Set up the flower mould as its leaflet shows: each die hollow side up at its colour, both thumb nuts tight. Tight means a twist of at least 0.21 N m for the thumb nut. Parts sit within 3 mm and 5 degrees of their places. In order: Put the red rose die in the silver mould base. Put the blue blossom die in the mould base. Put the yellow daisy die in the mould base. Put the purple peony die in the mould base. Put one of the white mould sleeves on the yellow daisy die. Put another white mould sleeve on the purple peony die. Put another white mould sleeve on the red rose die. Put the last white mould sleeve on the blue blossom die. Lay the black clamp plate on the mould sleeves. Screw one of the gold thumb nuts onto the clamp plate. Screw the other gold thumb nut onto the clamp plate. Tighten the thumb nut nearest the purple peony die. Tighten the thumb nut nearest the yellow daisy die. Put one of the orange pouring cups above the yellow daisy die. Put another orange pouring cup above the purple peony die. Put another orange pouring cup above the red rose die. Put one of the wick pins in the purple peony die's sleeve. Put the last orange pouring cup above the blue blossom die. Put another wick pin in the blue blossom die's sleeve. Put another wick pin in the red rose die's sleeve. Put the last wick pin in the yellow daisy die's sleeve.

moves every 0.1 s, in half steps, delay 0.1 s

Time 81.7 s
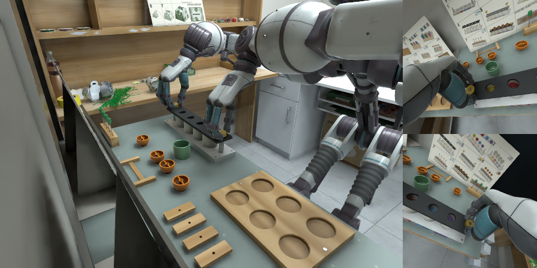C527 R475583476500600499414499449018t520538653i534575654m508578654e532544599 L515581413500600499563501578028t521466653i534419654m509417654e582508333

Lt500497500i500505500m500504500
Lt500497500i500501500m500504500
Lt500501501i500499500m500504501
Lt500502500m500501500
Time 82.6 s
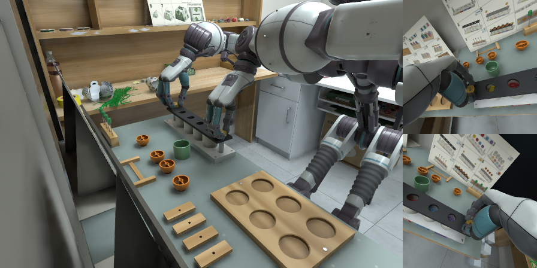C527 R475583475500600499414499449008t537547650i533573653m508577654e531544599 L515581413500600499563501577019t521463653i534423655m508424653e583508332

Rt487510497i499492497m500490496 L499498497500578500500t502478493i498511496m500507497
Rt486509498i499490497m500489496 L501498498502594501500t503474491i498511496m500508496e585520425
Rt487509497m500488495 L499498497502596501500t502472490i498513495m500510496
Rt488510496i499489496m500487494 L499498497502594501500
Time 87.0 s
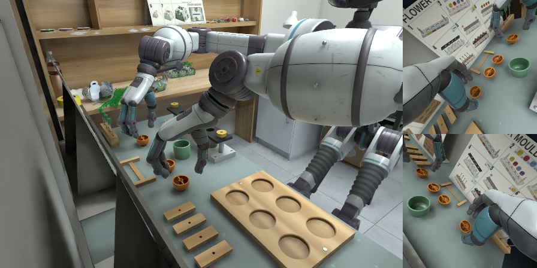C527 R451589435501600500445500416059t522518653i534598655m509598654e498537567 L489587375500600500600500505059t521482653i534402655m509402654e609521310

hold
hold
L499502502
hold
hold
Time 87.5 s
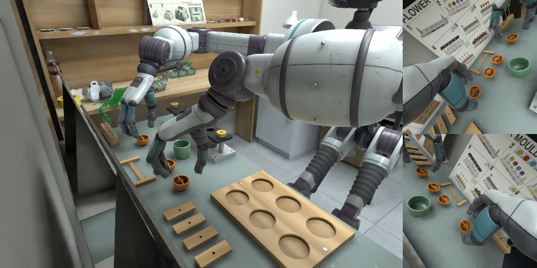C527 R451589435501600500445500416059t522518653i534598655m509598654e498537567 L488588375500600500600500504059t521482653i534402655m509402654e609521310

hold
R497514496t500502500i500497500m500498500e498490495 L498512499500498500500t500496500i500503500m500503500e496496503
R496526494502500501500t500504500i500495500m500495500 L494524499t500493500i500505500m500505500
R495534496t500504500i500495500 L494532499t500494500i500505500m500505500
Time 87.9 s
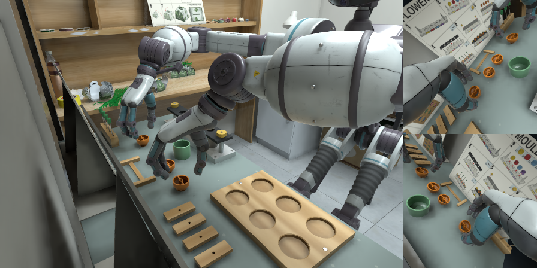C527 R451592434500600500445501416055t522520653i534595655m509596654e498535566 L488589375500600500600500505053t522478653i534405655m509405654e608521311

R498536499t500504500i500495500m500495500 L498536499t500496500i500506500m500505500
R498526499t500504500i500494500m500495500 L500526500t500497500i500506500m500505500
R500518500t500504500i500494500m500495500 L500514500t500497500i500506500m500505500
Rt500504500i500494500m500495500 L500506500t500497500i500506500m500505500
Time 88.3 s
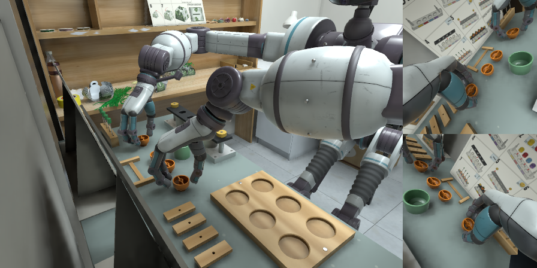C527 R451598434500600501445501416044t522525653i533588655m509589654e497536565 L487595375500600500600500505042t522474653i534412655m509411654e607524310

Rt500504500i500494500m500495500 Lt500497500i500506500m500505500
Rt500505500i500494500m500495500 Lt500496500i500506500m500505500
Rt499500500i500499500m500495500 Lt500501500i500501500m500505500
Rm500495500 Lm500505500
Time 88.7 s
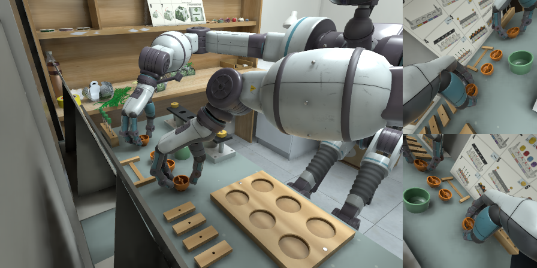C527 R451598434500600501445501416036t521527654i534583655m509583654e497536565 L487595375500600500600500505036t522473653i534416655m509417655e607525310

Rm500495500 Lt500497499i499504499m500500499
Rt500505499i500497499m500501500 Lt500491499i499505499m500500499
Rt501509498i500495499m500500499 Lm500500499
Rt501512498i500494499m500498499 L500498500t501492499i500505499m500502499
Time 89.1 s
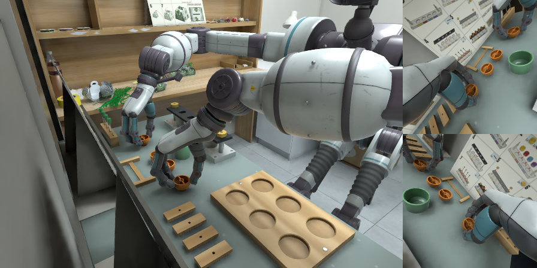C527 R451598434500600501445501416035t521527653i534583655m509582654e497536565 L487595375500600500600500505034t521472653i534417655m509417654e607525310

Rt501508499i499495499 L500486500
L502468501
L504444506500498500500t501492499e502464505
L506426516500496500500e500452509
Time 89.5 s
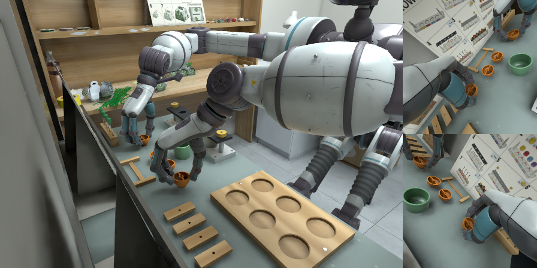C527 R451598434500600501445501416034t521528653i534583655m509582654e497536565 L488590376500600500600500506034t521472653i534417655m509418654e608521311

R502500501 L513420537500496500500i499506499e499450511
L522426557500496500500t502491499m500503500e493454514
L530446576500496500500e484458519
L533460589501496498500t502490498m500503499e475464524
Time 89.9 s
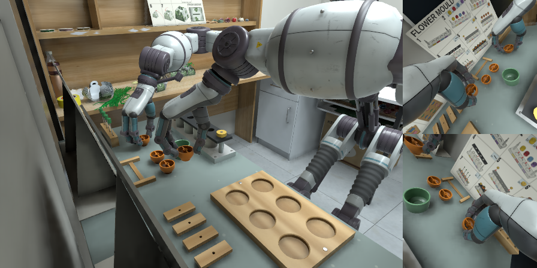C527 R451598434500600501445501416034t521528653i534583655m509582654e497536565 L492575386499600500600500509034t521471653i534417655m509418654e607512313

L535474594501496498500i499507498e470470526
L537490595501496498500e467474526
L537496598500496500500e459476534
L537500598502496501500e455480538
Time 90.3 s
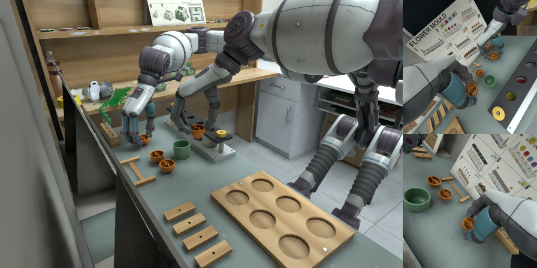C527 R451598434500600501445501416034t521528653i534583655m509582654e497536565 L500571406499600501599500512033t522471653i534417655m509418654e600506319

L536508592503496499500e457486535
L530512581501496498500e457488535
L522520560501496498500e464494529
L515522538e473506520
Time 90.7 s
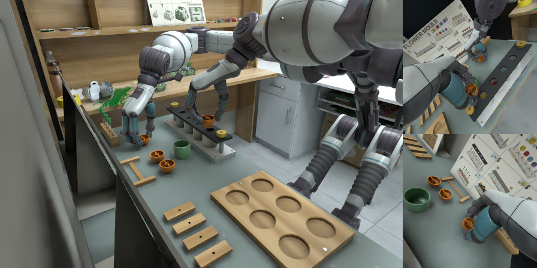C527 R451598434500600501445501416034t521528653i534583655m509582654e497536565 L506574423500600501599500515033t522471653i534417655m509418654e591503327

L507516517e488506507
hold
hold
hold
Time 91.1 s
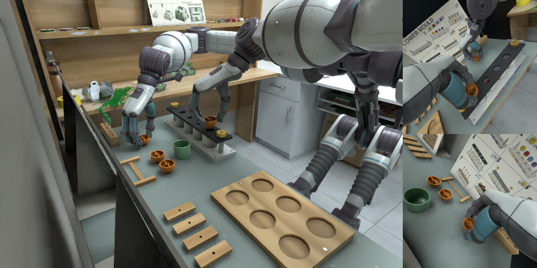C527 R451598434500600501445501416034t521528653i534583655m509581654e497536565 L507576425500600502599500516033t522471653i534417655m509418654e590504328

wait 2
L500504500502498501500
L501508498501498503500
L501512498
L501514498
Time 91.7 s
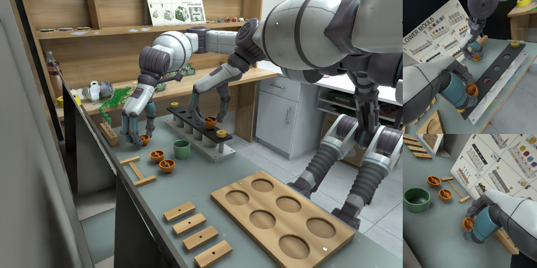C527 R451598434500600501445501416034t521528653i534583655m509581654e497536565 L507577424499600502599501516033t522471653i534417655m509418654e590505327

L500516500
L500516500
L500510500
L500504500
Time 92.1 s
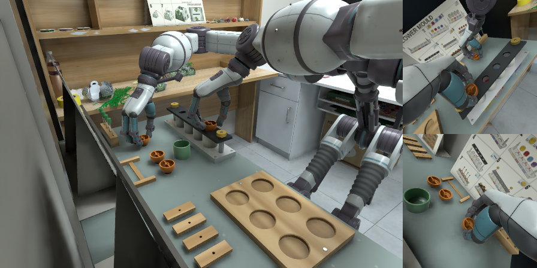C527 R451598434500600501445501416034t521528653i534583655m509581654e497536565 L507580424499600502599501516033t522471653i534417655m509418654e589507327

hold
hold
R500484500 Lt501495499i499503499m500501500
R500464500 L500500500t501500500i500501500m500501500
R505440504498500499500e505494507 Lt500501500i500499500m500499500
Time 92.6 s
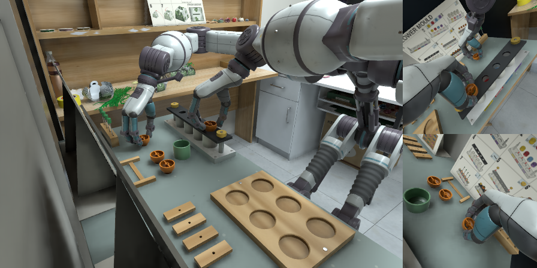C527 R451596434500600501445501416034t521528653i534583655m509582654e497535566 L507580424499600502599501516034t522472653i534417655m509418654e589507327

R513424511e508494511
R527416526501500498500 Lt500501500i500499500m500498500
R543420540501500498500 L500498500i500499500m500498500
R559440557t502509499i499494499m500496499 L500490500t500505500i500494500m500495500
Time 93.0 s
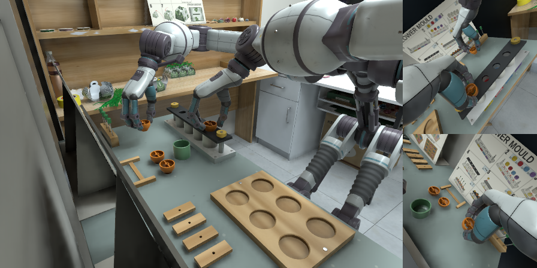C527 R455580438501600500445501417034t521528653i534583655m509582654e501533571 L507580424499600502599501516037t522473653i534415655m509416654e589507327

R569460569499500497500t502510498m499496498 L498480499t500507500i500490500m500491500
R577480575 L488468488500502500500t500510500i499488499m500488500
R577492575 L474464472500504500500t500506500e516486494
R574504569 L451472450500504500500t500502500e519494487
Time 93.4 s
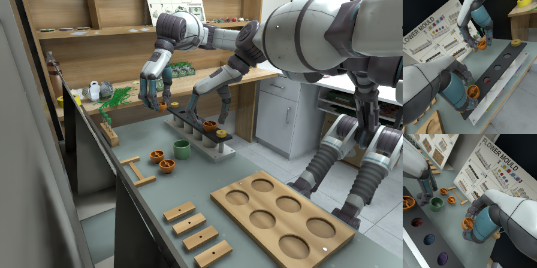C527 R469573451501600499445500417033t522528653i533583655m508581654e513536585 L505575423499600502599501515057t522482653i534404654m509405654e591505326

R565512562502500496500 L437488432498504499500i500499500e516508485
R549522546 L428500423498506499500t500499500e511518485
R530526530 L428506423500506500500e509522486
R514518513 L427514425499506502500e503524490
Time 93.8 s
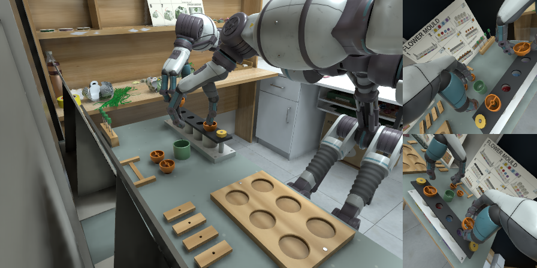C527 R481575463502600499445500417033t522528653i533583655m508581654e524541594 L493573409500600501599500511059t521482653i534402654m509403654e594507323

Rt500507499i500495498m501498499 L434528429497506501500e498534490
R500502500499500497500 L446546441497506501500e495536493
L461560457500504500500e492538494
Ri499495499 L477558478499504502500
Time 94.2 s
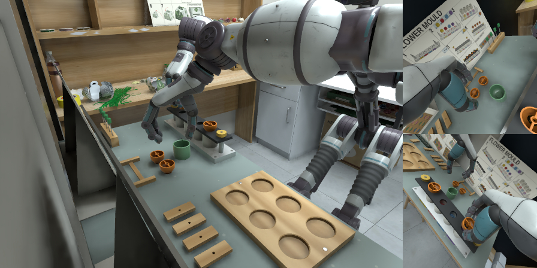C527 R483577464503600499445501417034t521528653i534583654m509581654e525541595 L480580396500600500600500507059t521482653i534402654m509403654e593515322

L491544491499504502500
L501528498
hold
hold
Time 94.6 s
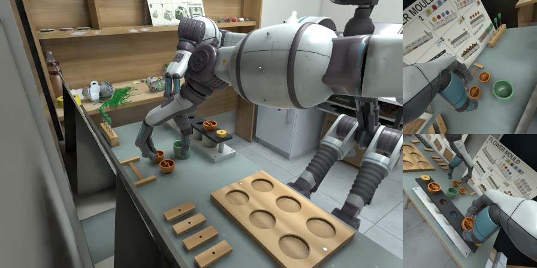C527 R482577464503600499445501417034t521528653i534583655m509581654e525541595 L478588394500600500600500505059t521482653i534402654m509403654e592519321

hold
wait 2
L500498500
hold
hold
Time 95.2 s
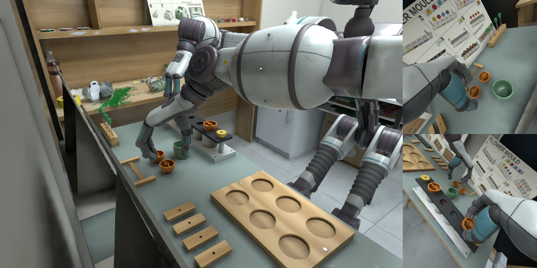C527 R482577464503600499445501417034t521528653i534583655m509581654e525541595 L478587394500600500600500505059t521482653i534402654m509403654e592518321

hold
R498506499500498500500 L494514499t500496500i500503500m500503500
R497512496500496500500 L491526500498500499500t500495500i500505500m500504500
R497516496498496499500 L493534501t500495500m500504500
R498518499 L496532500t500496500i500504500m500504500
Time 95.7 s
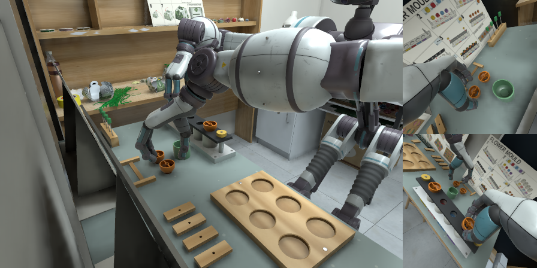C527 R482578463504600499446501416034t521528653i534583655m509581654e525541595 L477591394500600500600500505052t522478653i534406654m509406654e591521322

R499518502 L500526500t500496500i500504500m500504500e498510499
R502516501 L502518501t500496500i500504500m500504500
R500510500 L502508501500502500500t500496500i500504500m500504500
R500504500 Lt500496500i500504500m500504500
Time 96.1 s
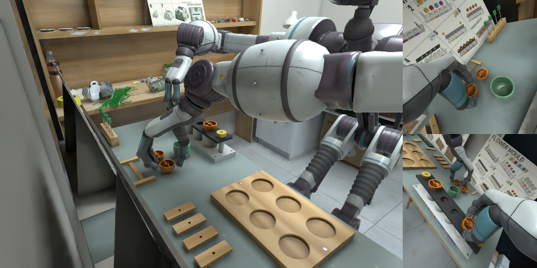C527 R482582463504600498447501415034t521528653i534583655m509581654e526542595 L477596394500600499600500505043t522474653i534410654m509411654e590523322

Lt500496500i500504500m500504500
Lt499496500i500504500m500504500
Lt499500500i500504500m500504500
Lt500499499i500499500m500499500
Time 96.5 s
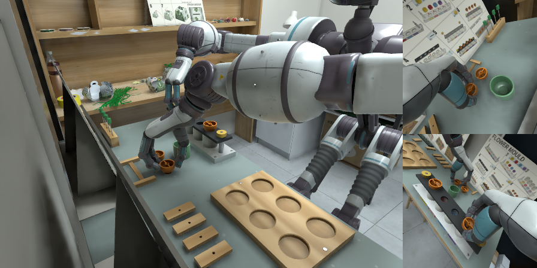C527 R482582463504600498447501415034t521528653i534583655m509581654e526542595 L477596394500600500600500504036t521471654i534414654m509415654e590523322

Lt501495499i499500500m500501500
Lt501490498i500502499m500502499
Rt501505500i500496500m500499500 L500498500t501490498i500504499m500504498
Rt500502500i500499500 L500486500i500505499m500505498
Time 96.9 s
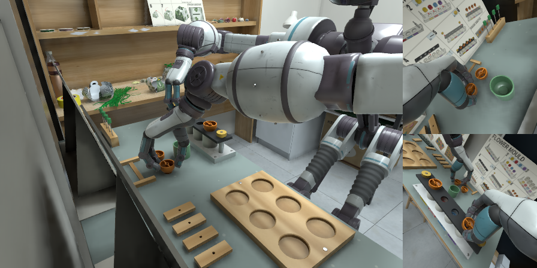C527 R482582463504600498447501415034t521528653i534583655m509581654e526542595 L477596394500600500600500504034t522469653i534414654m509415654e590523322

R500498500t500500499i500501500m500501500 L500468500
Rt500499500 L503446504e505468503
Ri500501500m500501500 L506430512e507458503
Rt500499500i500501500m500501500 L515422529502500501500e505452509
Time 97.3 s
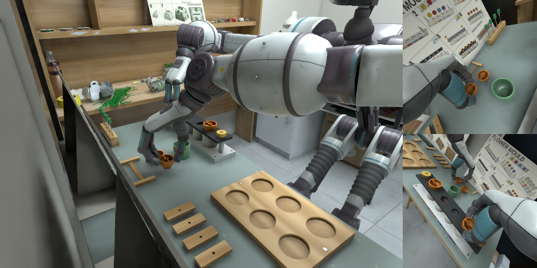C527 R482582463504600498447501415037t521526653i534584655m509582654e526542595 L477588394500600500600500504033t522469653i534415654m509415654e591517322

R500498500t500497500i500503500m500503500 L524426547
R500490500t500496500i500507500m500507500 L533440565
R498478499t500497500m500507500 L538458578500502500500
R489460499501504503500t501500500 L543476587e482470524
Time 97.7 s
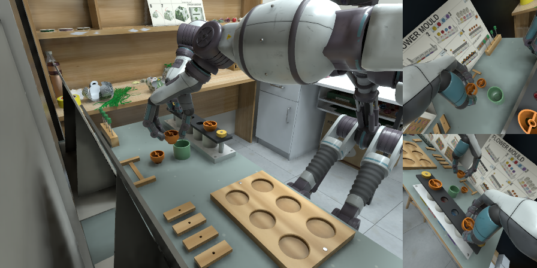C527 R482580463504600498447501415045t521523653i534589655m509587654e525542595 L483574405500600500600500504033t522469653i534415654m509415654e591510325

R474446499501508503500t500502500 L544486588e478472527
R444450497502510501500t500502500m500501501 L544494588e475476530
R414462494500510500500 L545502586e471482533
R397478493500512500500 L541508582503502499500e472488531
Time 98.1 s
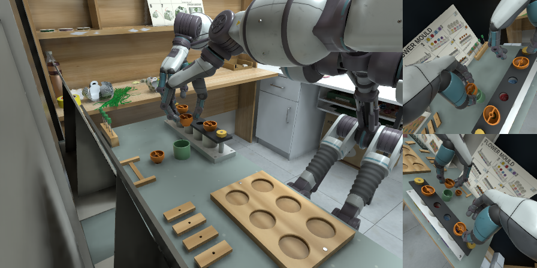C527 R474571463503600499442501418046t521524653i534591655m509591654e520539591 L492571423499600500600501504033t522469653i534415654m509415654e586504331

R393486491502512501500 L536512573e474494527
R393492491501512503500 L528518553e475502524
R393494491501512503500 L518522533e481506517
R393498493501514503500 L508516515
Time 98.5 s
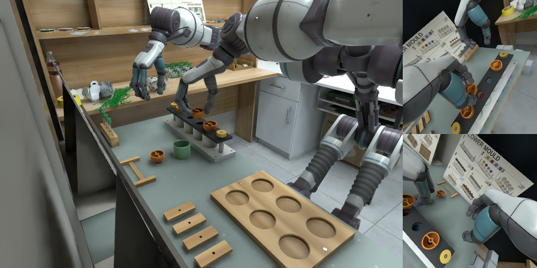C527 R452568461503600499436501424046t521525653i534591655m509591655e512535583 L499574436499600501600501503033t522469653i534415654m509415654e581504336

R393502493501514503500
R393504493500512504500e462490459
R393504491502512505500e460494454 L500500500
R401510493503514504500
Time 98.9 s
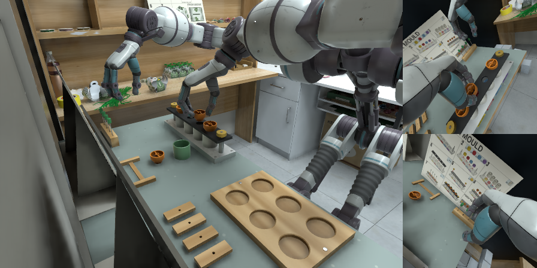C527 R430568460502600499429501430046t521525653i534591655m509591655e504533574 L499576437499600501600501503033t522469653i534415654m509415654e580504336

R412514493501512503500
R433518497500512504500
R455520496500510504500
R479516499
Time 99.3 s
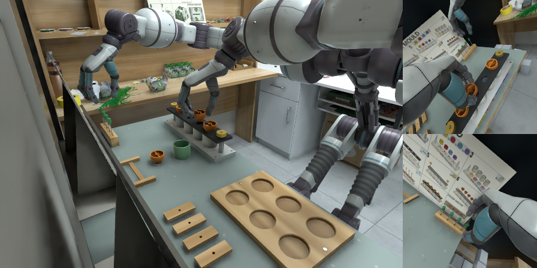C527 R413571459502600500423501436046t521525653i534591655m509591655e499532567 L499576437499600501600500503033t522469653i534415654m509415654e580504336

hold
hold
hold
R501514503500502500500t500504500i500495500m500496500 L501504498502502501500
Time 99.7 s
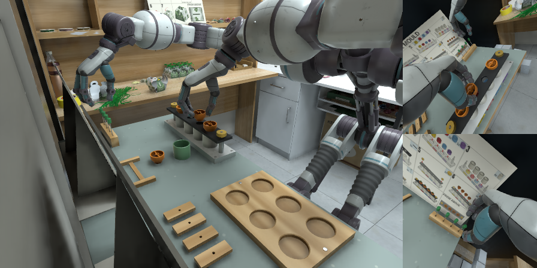C527 R412572459501600500422501437046t521525653i534591655m509591655e499532567 L499576438499600501600501503033t522469653i534415654m509415654e580505336

R501526503t500505500i500494500m500494500 L501510498
R499534502t500505500i500494500m500494500 L501516498
R500534500t500504500i500494500m500494500 L500516500
R500528500t500504500i500494500m500494500 L500516500
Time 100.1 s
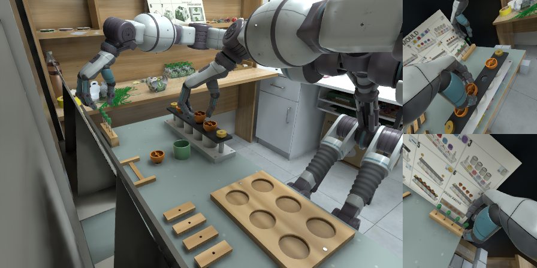C527 R412578459501600500422501438035t521530653i534585655m509585655e499533568 L500578437499600502600501502033t522469653i534415654m509415654e580507335

R500518500t500504500i500494500m500494500 L500516500
Rt500504500i500493500m500494500
Rt500505500i500493500m500494500 L502504501
Rt500505500i500493500m500494500
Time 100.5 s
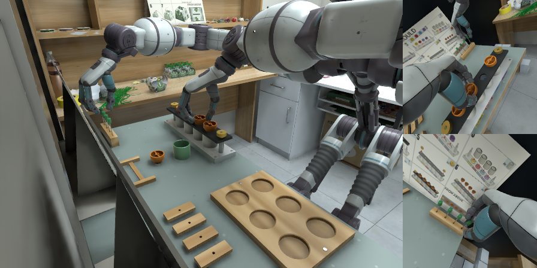C527 R412581459501600500422501438023t522534653i534577655m509577655e499533568 L499580437499600502600501502033t522469653i534415654m509415654e580508335

Rt500505500i500493500m500494500
Rt500505500i500493500m500494500
Rt500505500i499493499m500494499
Rt500505500m500494499
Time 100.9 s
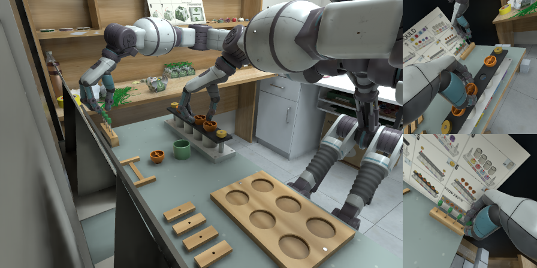C527 R412581459501600500422501438008t522540653i534568655m509570655e499533568 L500580437499600502600501502033t522469653i534415654m509415654e580508335

Rt500505500 Lt501493499
Rt500503499m499499500
Rt500506498i499497499m499498499
Rt500509497i499495498m499497498
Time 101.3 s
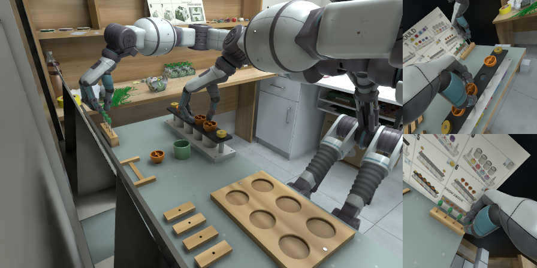C527 R412581459501600500422501438003t522543654i534566655m509567655e499533568 L500580437499600502600501502033t522469653i534415654m509415654e580508335

Rm500496497
Rt500509498i499495499m500495498
hold
Lt501494499i499503499m500503499
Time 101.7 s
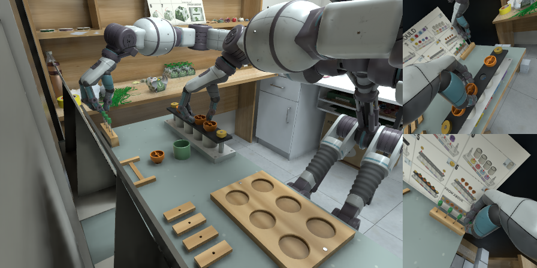C527 R412581459501600500422501438000t522545653i533564655m509567654e499533568 L500580437499600502600501502033t522469653i534415654m509415654e580508335

Rt500508497 L500500500t500498500i500501500m500501500
Lt500501500i500499500m500499500
L500498500
Lt500501500i500499500m500499500
Lt500501500i500499500m500499500
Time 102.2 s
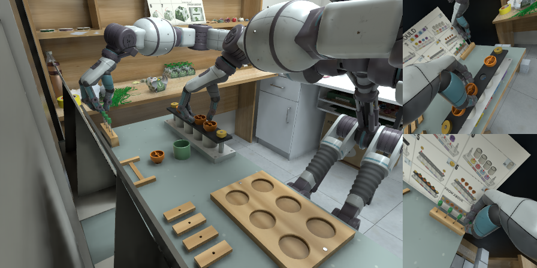C527 R412581459501600500422501438000t522544653i533563655m509566655e499533568 L500580437499600502600501502037t522471653i534413654m509414654e580508335

R500500500502500501500 Lt500503500i500497500m500497500
L498494499t500507500i500493500m500493500
L498486499500498500500t500510500i500490500m500490500
L494472495500492500500e505476504
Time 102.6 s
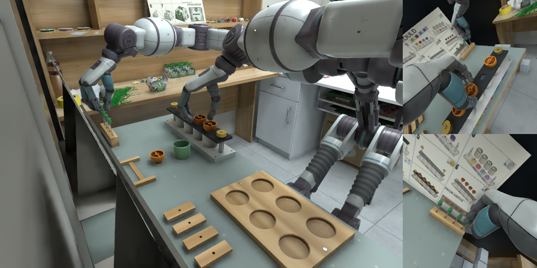C527 R412581459500600501422501438000t522544653i533563655m509566655e499533568 L500579437499600502600501503050t522477653i534406654m509407654e580507335

L488464488500486500500
L472470471500476500500
L455484456500468500500
R500502500 L445494449498464499500e488492516
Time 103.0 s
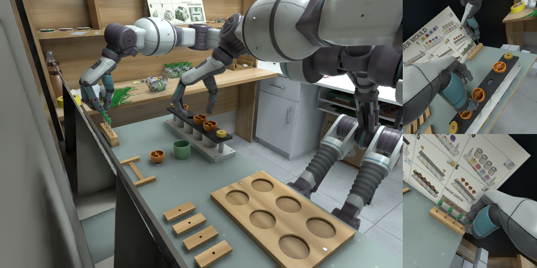C527 R412581459500600501422501438000t522544653i533563655m509566655e499533568 L494573432499600502598501518058t522481653i534402654m509403654e580504337

L444498446498462499500e485488522
L445502449498462499500e482492523
L446504450498464499500e480498524
L447508448498464499500e481500522
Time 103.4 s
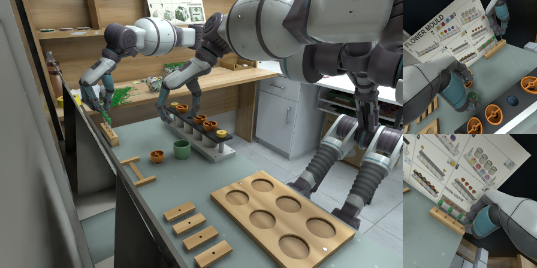C527 R412581460500600501422501438000t522544653i533563655m509566655e499533568 L483573421500600502590500544058t522481653i534402654m509403654e577503341

L447514448497464501500e477504525
L448524451497462501500e474510525
L452534457497462501500
L465546467498464499500
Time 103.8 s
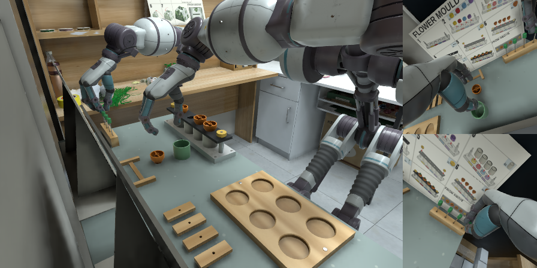C527 R412581459500600501422501438000t522544653i533563655m509566655e499533568 L472577411500600501575499566058t522481653i534402654m509403654e572505346

L475550479497464501500
L487546489497466501500
L495536496497470501500e475516528
L500520500498482499500e487504518
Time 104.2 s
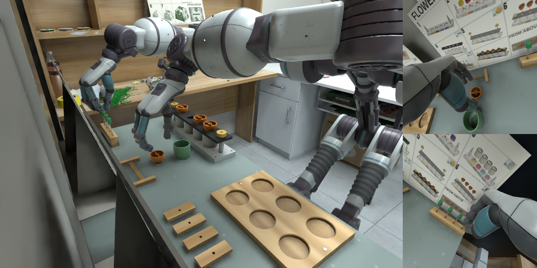C527 R412581459500600501422501438000t522544653i533563655m509566655e499533568 L469587408500600500557500582058t522481653i534402654m509403654e566511351

hold
hold
hold
L497514496t500495500i499503500m500503500
L494526495t500494500i499505500m500504500
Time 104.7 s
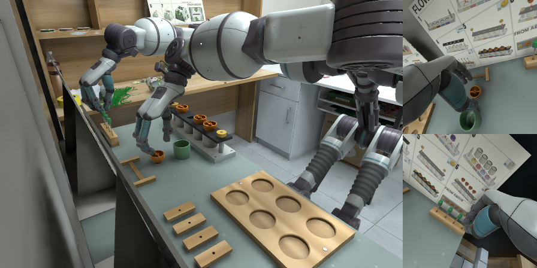C527 R412581459500600501422501438000t522544653i533563655m509566655e499533568 L469587408500600500555500584058t522481653i534402654m509403654e565511352

L495534496i500505500m500504500
L499532497t499496500i500504500m500504500
L500526500t499497500i500504500m500504500
L500518500t500497500i500504500m500504500
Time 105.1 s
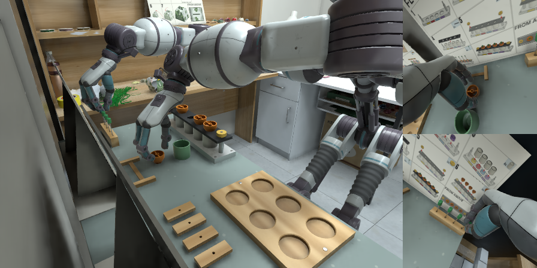C527 R412581459500600501422501438000t522544653i533563655m509566655e499533568 L468594407500600500555500584046t521475653i534408654m509408654e564515352

Lt500497500i500504500m500504500
Lt500497500i500504500m500504500
L500500500t500496500i500504500m500504500
Lt500496500i500504500m500504500
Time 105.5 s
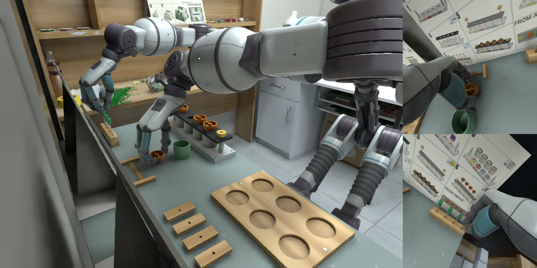C527 R412581459500600501422501438000t522544653i533563655m509566655e499533568 L468596407500600500555500584038t521472653i534413654m509413654e564516352

Lt500501500i500501500m500500501
Lt500498500m499500500
Lt501493498i500502499m500502499
Lt501490498i499503499m500503498
